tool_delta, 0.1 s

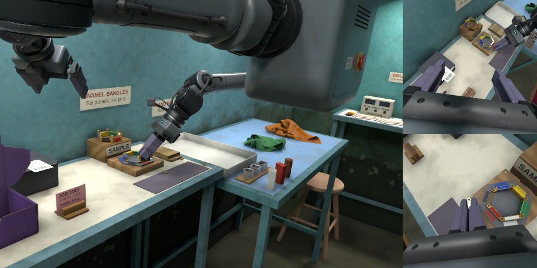R -138 363 987, -57 77 -27, -42 1 91, 7. L -303 147 772, 5 68 73, 100 0 -7, 94. Base. Camera 436, 3 28 96, 100 -9 0

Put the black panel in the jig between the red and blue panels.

R509519504484501517493 L500500500 B500500500
